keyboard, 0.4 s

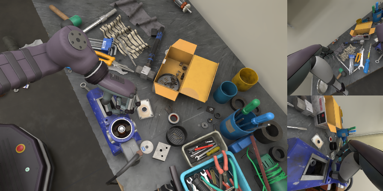R -23 586 198, 7 81 -58, 99 2 15, 0, tips 17 31 121, 17 49 123, 7 37 65, -9 37 57, -23 35 52. L -286 357 489, 0 100 0, -87 0 -49, 114, tips 15 24 137, 21 -109 141, 4 -109 140, -13 -110 136, -28 -111 118. Camera 690, 6 91 41, 100 -7 0

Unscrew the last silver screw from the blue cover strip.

R> d2 w2 q22
